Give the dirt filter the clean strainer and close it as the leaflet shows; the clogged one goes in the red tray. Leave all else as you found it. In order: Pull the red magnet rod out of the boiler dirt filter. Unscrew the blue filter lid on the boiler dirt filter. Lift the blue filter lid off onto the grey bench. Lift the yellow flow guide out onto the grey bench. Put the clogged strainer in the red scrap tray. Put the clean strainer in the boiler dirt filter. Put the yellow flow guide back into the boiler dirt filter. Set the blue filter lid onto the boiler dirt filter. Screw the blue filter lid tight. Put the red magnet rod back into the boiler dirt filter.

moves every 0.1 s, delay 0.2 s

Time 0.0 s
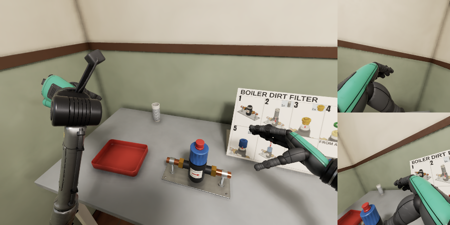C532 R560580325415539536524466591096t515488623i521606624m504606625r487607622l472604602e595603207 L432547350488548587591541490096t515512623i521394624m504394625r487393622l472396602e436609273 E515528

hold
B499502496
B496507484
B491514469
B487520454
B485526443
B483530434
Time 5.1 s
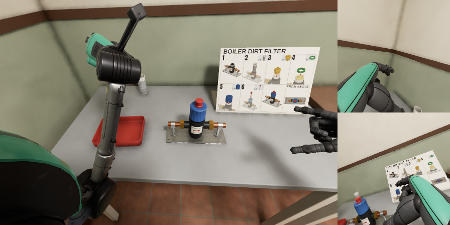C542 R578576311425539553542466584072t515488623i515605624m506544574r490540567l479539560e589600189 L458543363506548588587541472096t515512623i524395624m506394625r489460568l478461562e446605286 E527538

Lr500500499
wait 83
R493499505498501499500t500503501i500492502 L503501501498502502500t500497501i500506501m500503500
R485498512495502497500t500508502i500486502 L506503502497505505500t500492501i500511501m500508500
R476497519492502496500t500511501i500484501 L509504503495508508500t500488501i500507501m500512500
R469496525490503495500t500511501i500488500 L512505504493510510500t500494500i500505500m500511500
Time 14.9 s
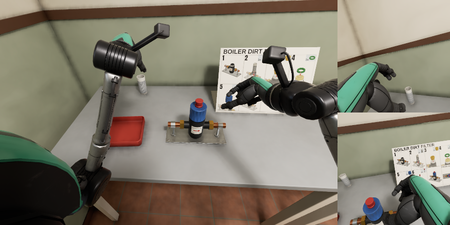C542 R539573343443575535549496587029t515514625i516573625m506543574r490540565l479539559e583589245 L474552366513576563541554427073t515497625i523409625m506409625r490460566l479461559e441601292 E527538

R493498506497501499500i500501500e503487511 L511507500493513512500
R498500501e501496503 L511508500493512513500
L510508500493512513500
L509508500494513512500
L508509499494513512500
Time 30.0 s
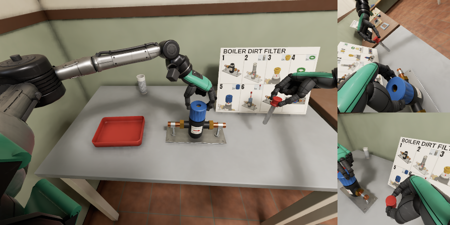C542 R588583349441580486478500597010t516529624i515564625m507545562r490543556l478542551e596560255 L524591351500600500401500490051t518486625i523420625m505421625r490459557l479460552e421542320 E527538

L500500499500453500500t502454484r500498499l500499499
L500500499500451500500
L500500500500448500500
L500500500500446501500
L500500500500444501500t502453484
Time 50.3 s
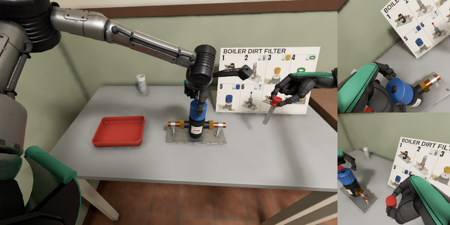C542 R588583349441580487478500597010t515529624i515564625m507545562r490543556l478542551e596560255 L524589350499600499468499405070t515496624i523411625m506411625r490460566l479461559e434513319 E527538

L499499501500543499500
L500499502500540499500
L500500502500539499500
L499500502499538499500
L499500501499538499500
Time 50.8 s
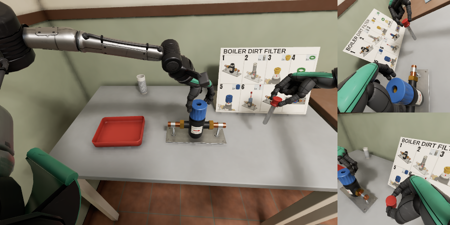C542 R588583349441580487478500597010t515529624i515564625m507545562r490543556l478542551e596560255 L524589350499600501409500459070t515496624i523411625m506411625r490460566l479461559e422521318 E527538

L500500501499541500500
L500500501499544500500
L500500500499548500500e529516512
L500500499500552500500
L501499499500555499500
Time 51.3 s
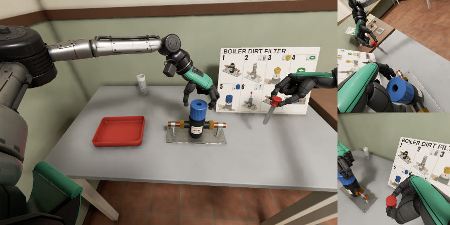C542 R588583349441580487478500597010t515529624i515564625m507545562r490543556l478542551e596560255 L523589351499600500406499535070t515496624i523411625m506411625r490460566l479461559e429532323 E527538

L501500499500555500500e556508509
L501500499500555501500
L501499498500554501500e560500499
L501499498500546501500
L500499499501534501500
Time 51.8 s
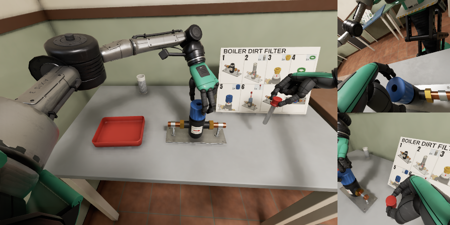C542 R588583349441580486478500597010t515529624i515564625m507545562r490543556l478542551e596560255 L524589350501600500488501599070t515496624i523411625m506411625r490460566l479461559e456535326 E527538

L499499499500519501500
L499500499500507502500
L499500500
hold
Lt500497500i500503500m501502500
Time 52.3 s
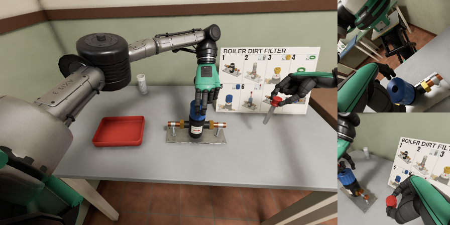C542 R588582349441580487478500597010t515529624i515564625m507545562r490543556l478542551e596560255 L524589350500600499512501599070t515496624i523411625m506411625r490460566l479461559e466535324 E527538

Lt500495500i500506500m501505500
Lt500495500
Lt500495500i500506500m500505500
Lt500495500i500505500m500505500
Lt500495500i500505500m500505500
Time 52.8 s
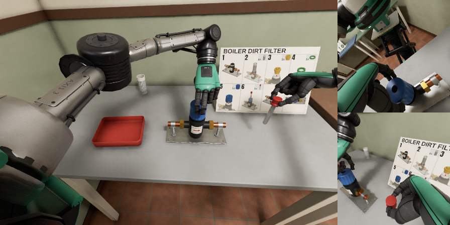C542 R588582349441580487478500597010t515529624i515564625m507545562r490543556l478542551e596560255 L524589350500600500512500599059t515491624i523417625m507416625r490460566l479461559e466535324 E527538

Lt500501500i501500500m500505500
Lt500496500i500502500m500501500
Lt500487499i499506500m500504499r500500498l500500498
Lt501478497i499510499m499508498r500500497
L500500500500499499500t501477497i499511499m499510498l501500497
L500500500500490499500t502477497i499513499m500511498r500500497
L500499500500478500500r500500497l501499498e479499503
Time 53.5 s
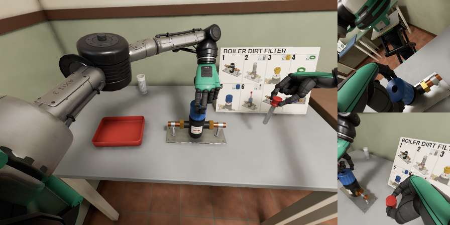C542 R588583349441580486478500597010t515529624i515564625m507545562r490543556l478542551e596560255 L524589350500600500511500599054t515488624i524419625m506419625r490460563l479460557e466535324 E527538

L499500500500463500500l500500498
L499500500500451500500i499513498r500500497l500500498e449496504
L499499501499446500500
L499499501499445499500r500499497l500499498
L499500501500444499500e445491491
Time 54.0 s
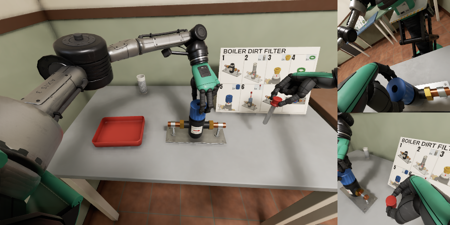C542 R588583349441580487478500597010t515529624i515564625m507545562r490543556l478542551e596560255 L524589350499600500453499588053t515488624i524419625m507420625r490460560l479460554e446534326 E527538

L499500501500444499500
L499499501500448499500t502477496r500499499l500499498
Re500500499 L499499500500453499500e474479487
L500499500500457499500
L500499500500460499500r499499499
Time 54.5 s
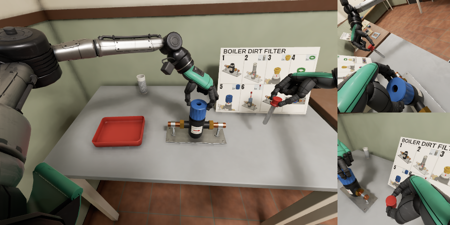C542 R588583349441580487478500597010t515529624i515564625m507545562r490543556l478542551e596560255 L524589351499600500401499510053t515488624i524419625m507420625r490459557l478459552e424527320 E527538

L500500500499461499500
L500500499499460500500e502493499
L500500500499458501500e504507504
L500501500500455500500t504477497r500499499e512511508
L500501500500451500500
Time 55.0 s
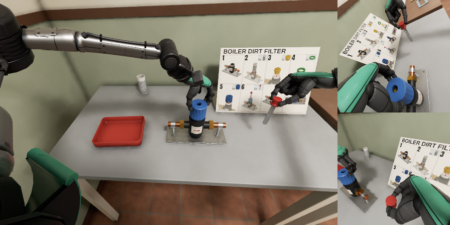C542 R588583349441580487478500597010t515529624i515564625m507545562r490543556l478542551e596560255 L524589350500600499420499441053t514488624i524420625m507420625r490458556l478458551e423522318 E527538

L500500500500446501500
L500501500499444501500e547493510
L501501500499444501500
L500501500499444501500e555494504
L500501500499444501500e555494500
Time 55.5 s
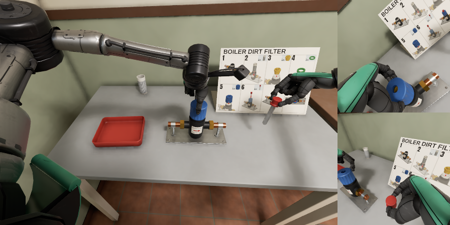C542 R588583349441580487478500597010t515529624i515564625m507545562r490543556l478542551e596560255 L524588351501600500500500400053t515488625i524420625m507420625r490457556l478458551e441521323 E527538

L500500499499444502500
L500501499499444502500e547504496
L500501499498444501500t505475496i498511499e544496491
L500501499498446500500e538497490
L501500499499455500500e529500491
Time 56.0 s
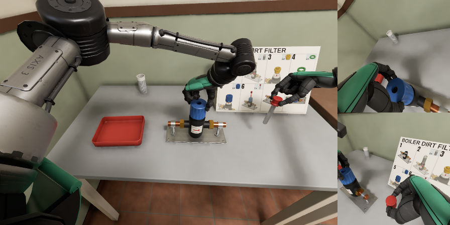C542 R588582349441580487478500597010t515529624i515564625m507545562r490543556l478542551e596560255 L523588351500600501585500447053t514489625i524421625m507421625r490457556l478458551e466519322 E527538

L501500500499467500500
L501499500499482500500
L500499499498493500500
L500499498e501499499
L501498499e500497498
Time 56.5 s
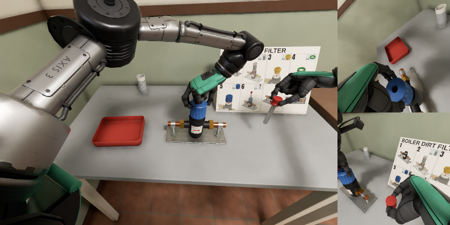C542 R588582349441580487478500597010t515529624i515564625m507545562r490543556l478542551e596560255 L523588351500600501600500505053t517488625i523420625m506420625r490457556l478458551e474520319 E527538

L501498499t501476496e502498499
hold
hold
hold
hold
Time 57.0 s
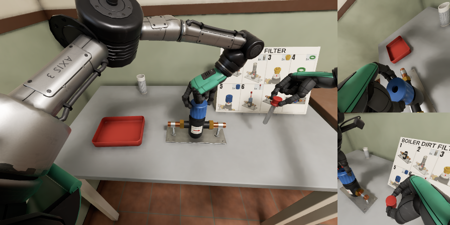C542 R588583349441580487478500597010t515529624i515564625m507545562r490543556l478542551e596560255 L523588351500600500600500506053t517488625i523419625m506420625r490457556l478458551e475519319 E527538

hold
L500499499t500477496
hold
L500499499
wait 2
L500488500
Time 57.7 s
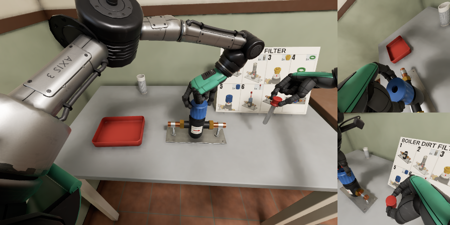C542 R588583349441580486478500597010t515529624i515564625m507545562r490543556l478542551e596560255 L524587350500600500600500506053t516488624i523419625m506420625r490457556l478458551e475519319 E527538

L500477499
L499467498500502500500
L499466496500506500500
L499475492500512500500e492479494
L499489489500517500500e492478493
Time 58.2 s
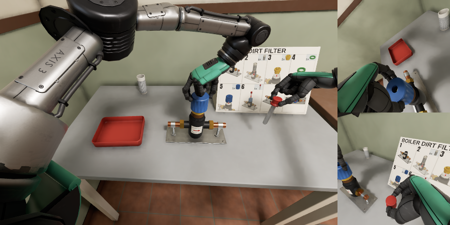C542 R588583349441580486478500597010t515529624i515564625m507545562r490543556l478542551e596560255 L524576350500600500600500502053t516488624i523420625m506420625r490457556l478458551e473514318 E527538

L499496487500519500500e491481494
L499498487500519500500t500477496e489486496
L500497488501519500500e488488497
L499496488500519500500e488490498
L499496487500519500500e487491498
